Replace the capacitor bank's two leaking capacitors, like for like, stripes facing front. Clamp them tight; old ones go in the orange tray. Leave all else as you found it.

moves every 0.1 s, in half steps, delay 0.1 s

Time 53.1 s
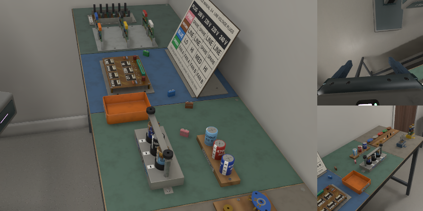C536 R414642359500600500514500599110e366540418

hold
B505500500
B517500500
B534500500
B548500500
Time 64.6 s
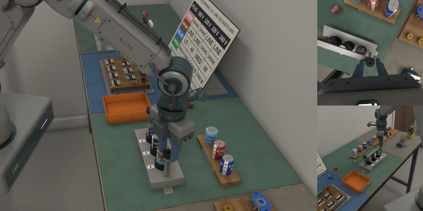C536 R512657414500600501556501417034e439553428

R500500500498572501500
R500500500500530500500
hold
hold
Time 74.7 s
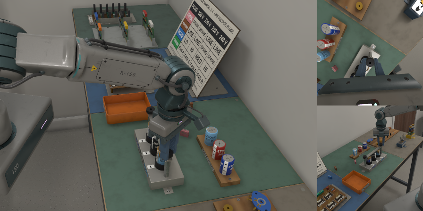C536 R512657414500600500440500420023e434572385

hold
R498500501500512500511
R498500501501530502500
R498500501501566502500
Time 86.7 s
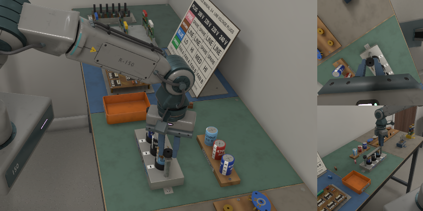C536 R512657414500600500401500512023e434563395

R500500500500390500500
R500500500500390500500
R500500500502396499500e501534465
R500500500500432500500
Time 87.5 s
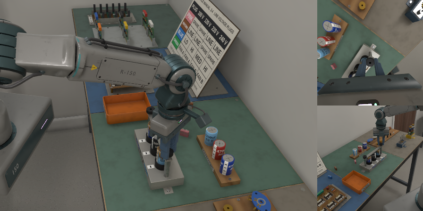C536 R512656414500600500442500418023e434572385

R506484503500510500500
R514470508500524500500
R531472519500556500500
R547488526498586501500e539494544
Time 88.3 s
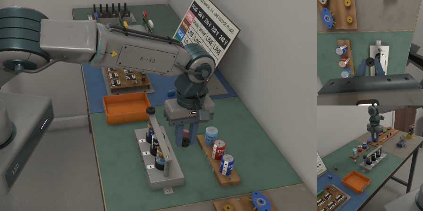C536 R524652420499600500402500478023e443571396

R542528522500608500500
R533542518500610500500
R523564512498610501500
R511580507498608501500e529522523
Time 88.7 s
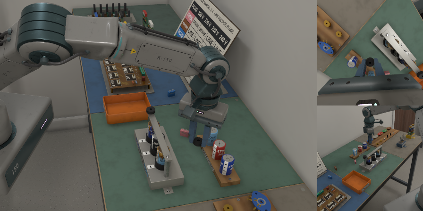C536 R532656424500600500410500543023e451573405

R504588502500604500500
R499586498500598500500
R498570501500582500500
R500554500500560500500
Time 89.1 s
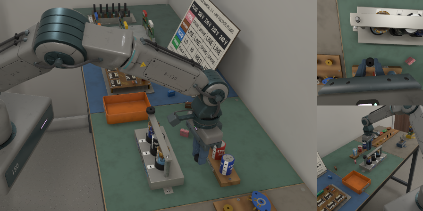C536 R534674426500600500471500596023e457577410

R502534499499534498500
R499524498
R498512501500502500500
hold
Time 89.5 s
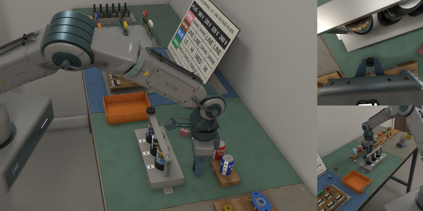C536 R535682426500600500499500600023e460580412

hold
R500504500500500500521
hold
R500502500
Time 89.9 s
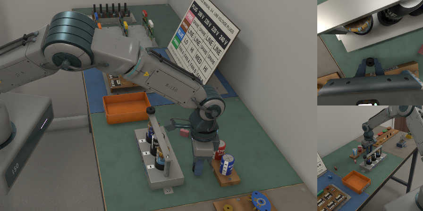C536 R534682426500600500499500600032e460580412

hold
R500484500500508500500
R500462500500522500500
R500430500500542500500
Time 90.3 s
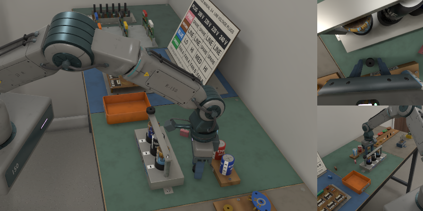C536 R534682426500600500501500600044e460580413

R500402500500560500500
R494388506500574500500e466446526
R484386516500584500500e461442532
R470402529501594502500e456440539
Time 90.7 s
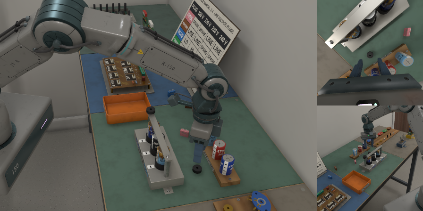C536 R534665426500600500538500592044e454570417

R458428543499600503500e454440549
R443458558499604503500e452442553
R431480569498606501500e448444558
R422492577500608500500e443448558
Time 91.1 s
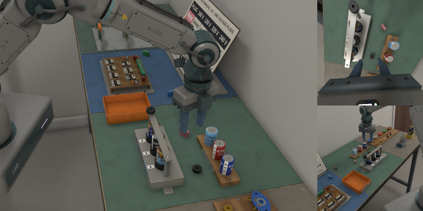C536 R528650433500600500583500555044e445558426

R417496580500608500500e441454559
R418500579500606500500e444460555
R424502573498602501500
R440514560498590501500
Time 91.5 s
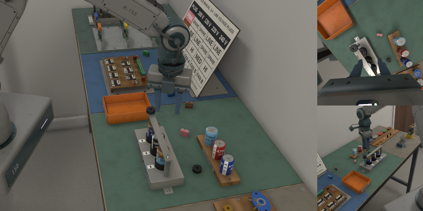C536 R512648448500600500599500483044e433548438

R460530539501576502500
R479540519501558502500
R492544507500544500500
R499534503500528500500
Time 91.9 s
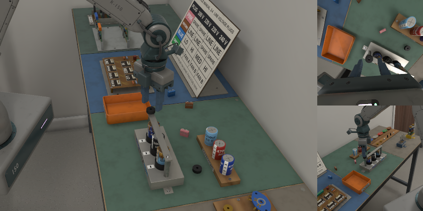C536 R501653459500600500569500428044e429546444

hold
hold
hold
hold
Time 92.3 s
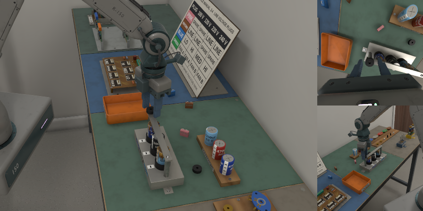C536 R501657459500600500560500420044e431547445

R500500500500500500468
hold
hold
hold
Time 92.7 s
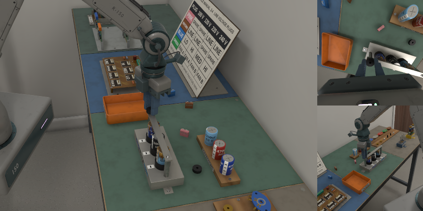C536 R501657460500600500560501420023e431547445

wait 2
R502500499500488500500
R502500499500470500500
R502500499500436500500
R502500499500404500500
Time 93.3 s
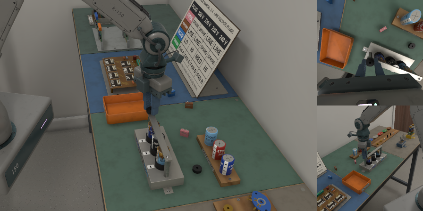C536 R501657460500600500570500428023e431547445

R502500499502386499500e504502470
R501500497502382499500
R501500497502382499500
R502500499502382499500
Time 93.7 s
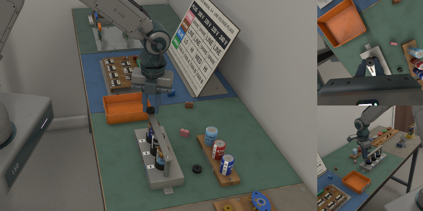C536 R501657460500600500600500497023e432548440

R502500499502382499500e508506466
R502500499502382499500
R502500499502382499500
R502500499502382499500
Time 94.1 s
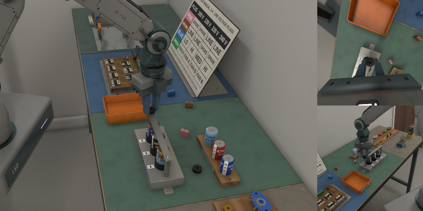C536 R501657460500600500570500571023e433549434

R502500499502382499500
R502500499502382499500e509514460
R502500499503382501500
R502500499503384501500
